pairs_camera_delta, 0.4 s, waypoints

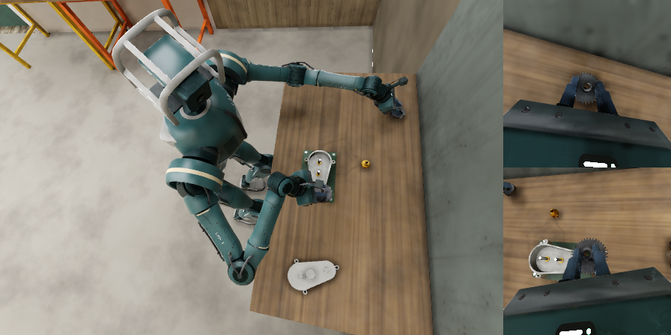R 245 82 882, 77 16 62, 12 92 -38, 22. L 622 -250 1070, 80 29 52, -11 93 -35, 33. Base. Camera 1031, -17 -37 -91

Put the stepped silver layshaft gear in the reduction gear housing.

R: position x=+10 y=-88 z=+53 rotation rx=-1.2 ry=-3.3 rz=-8.2 grip=-12 | L: position x=+1 y=+0 z=+0 rotation rx=+0.0 ry=+0.1 rz=-0.1 grip=-23 | base forward=+0 left=+0 turn_left=+0.0
